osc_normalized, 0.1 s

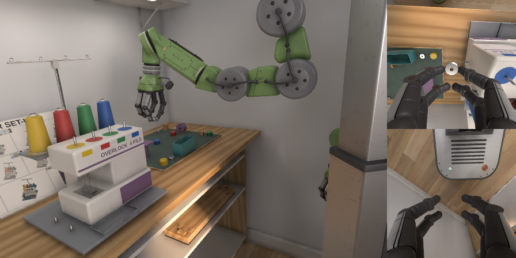R 229 -118 650, 0 0 -100, 0 100 0, 40, tips 18 -28 146, 18 28 147, -18 28 147, -18 -28 147. L 315 574 1040, 7 14 -99, -77 64 3, 24, tips 18 20 146, 18 -20 146, -18 -9 143, -18 9 143. Base. Camera -594 520 1236, 96 -10 -27, -13 -99 -7

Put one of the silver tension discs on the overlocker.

[0.000, 0.000, 0.000, 0.000, 0.000, 0.000, 0.37, 0.000, 0.000, 0.000, 0.000, 0.000, 0.000, 0.000, 0.000, 0.000, 0.000, 0.000, 0.000, -0.053, 0.101, 0.101, 0.017, -0.006, -0.008, 0.85, 0.000, 0.000, 0.000, 0.000, 0.000, 0.000, 0.000, 0.000, 0.000, 0.000, 0.000, 0.000, 0.000, 0.000, 0.000]
